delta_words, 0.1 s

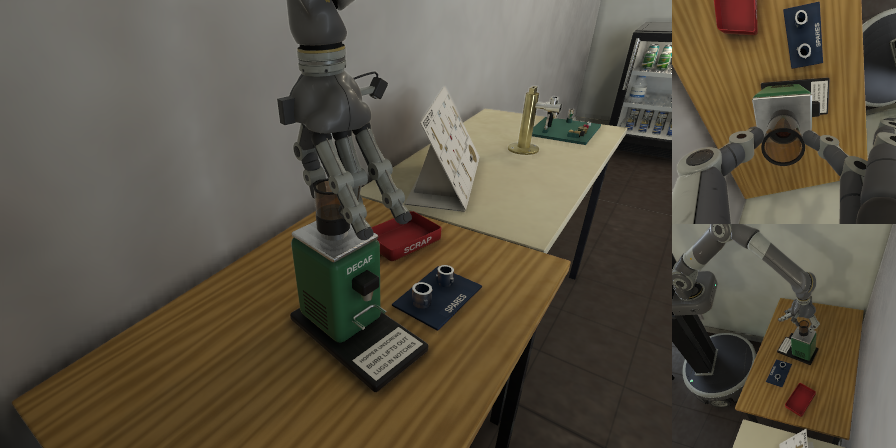R -24 291 572, 0 100 0, 55 0 -84, 52, tips 0 -40 175, 30 122 160, 0 36 178, -30 122 160. Camera 544, -3 51 86, 100 6 0

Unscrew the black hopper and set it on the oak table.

R close 10t500510500i500502497m500496500r500502497
